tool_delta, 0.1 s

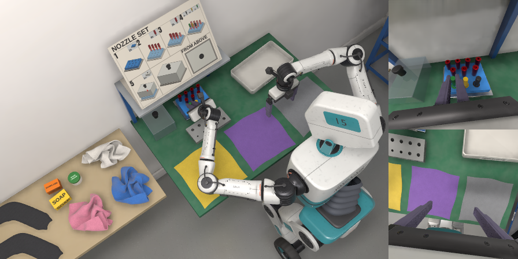R 244 1589 935, 0 100 0, 81 0 58, 128. L -178 1688 1025, -45 64 62, 81 0 59, 14. Base. Camera 1763, -8 88 46, 100 9 0

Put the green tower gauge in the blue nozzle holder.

R500500500 L494500505500500500495 B500500500
